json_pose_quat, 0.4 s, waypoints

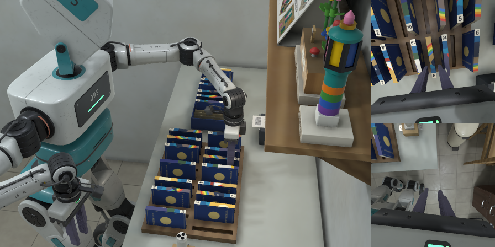R 270 -350 181, 0 0 -100, 0 -100 0, 32. L 554 187 101, 1 0 -100, -21 98 0, 32. Base. Camera 841 -971 1191, -29 73 -62, 93 36 -1
{"right": {"position": [0.270, -0.350, 0.181], "rotation": [0.000, 1.000, -0.001, 0.000], "gripper": 0.032}, "left": {"position": [0.554, 0.187, 0.101], "rotation": [0.004, -0.103, 0.995, -0.002], "gripper": 0.032}, "base": [0.000, 0.000, 0.000]}

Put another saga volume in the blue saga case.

{"left": {"position": [0.554, 0.188, 0.100], "gripper": 0.000}}
